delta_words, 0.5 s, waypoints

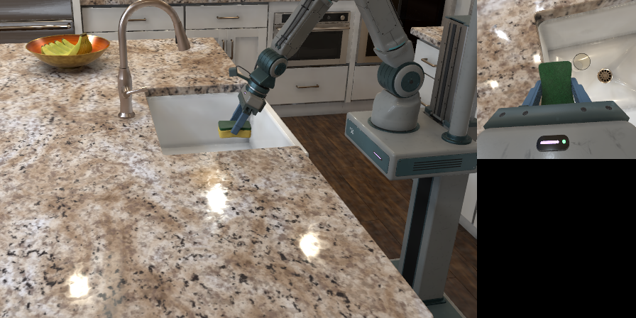R 6 692 1685, -48 88 -6, -12 0 99, 55. Camera 1012, 1 43 90, 100 -3 0

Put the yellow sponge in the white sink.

R left 40 away 120 cw 2 close 1
